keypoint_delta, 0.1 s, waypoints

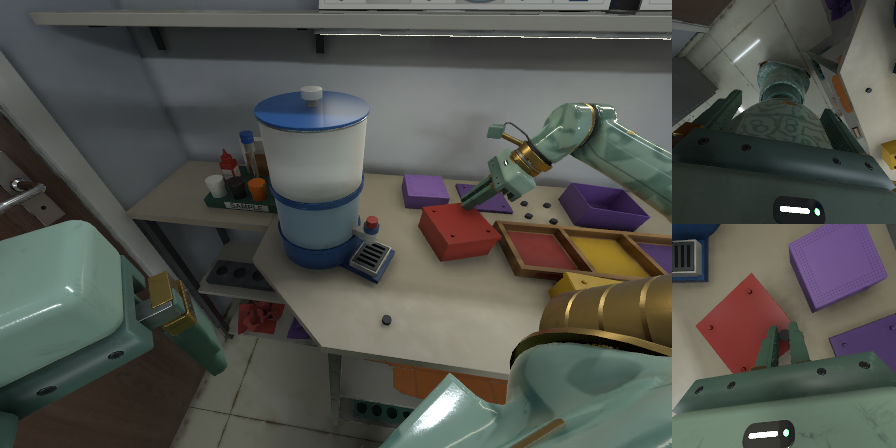R 305 336 437, -48 86 16, 31 0 95, 15. L -139 186 27, 0 100 0, 82 0 58, 110. Base. Head -35 43. Camera 413, 0 68 73, 100 0 0

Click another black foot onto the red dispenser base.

R499510497503500514501500498 L500500501 B500500500 E503500
